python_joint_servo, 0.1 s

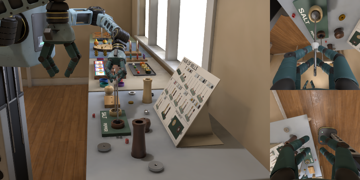R joints 73 96 -48 130 -72 107 34, 315 -360 341, 0 0 -100, -100 -6 0, 27, tips 18 -22 132, 19 21 131, -19 21 131, -19 -21 131. L joints 94 63 -108 122 -67 45 41, 387 86 197, -3 -65 -76, 100 -5 0, 12, tips 19 14 131, 19 -14 131, -19 -6 128, -19 6 128. Torso joints 753. Base. Camera 606 -1130 542, -10 95 -31, 99 11 1
right.servo_j([1.277, 1.684, -0.844, 2.268, -1.259, 1.874, 0.588])
right.gripper.move(0.027)
right.move_thumb(0.018, -0.022, 0.132)
right.move_index(0.019, 0.021, 0.131)
right.move_middle(-0.019, 0.021, 0.131)
right.move_ring(-0.019, -0.021, 0.131)
left.servo_j([1.634, 1.101, -1.893, 2.130, -1.168, 0.784, 0.724])
left.gripper.move(0.012)
left.move_thumb(0.019, 0.014, 0.131)
left.move_index(0.019, -0.014, 0.131)
left.move_middle(-0.019, -0.006, 0.128)
left.move_ring(-0.019, 0.006, 0.128)
torso.move(0.753)
base.move(0.000, 0.000, 0.000)

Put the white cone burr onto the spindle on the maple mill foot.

right.servo_j([1.276, 1.685, -0.846, 2.268, -1.259, 1.873, 0.588])
right.move_index(0.019, 0.021, 0.132)
right.move_ring(-0.019, -0.020, 0.130)
left.servo_j([1.547, 1.057, -1.963, 2.071, -1.218, 0.679, 0.660])
left.gripper.move(0.000)
left.move_thumb(0.019, 0.004, 0.128)
left.move_index(0.019, 0.000, 0.125)
left.move_middle(-0.019, 0.000, 0.125)
left.move_ring(-0.019, -0.001, 0.125)
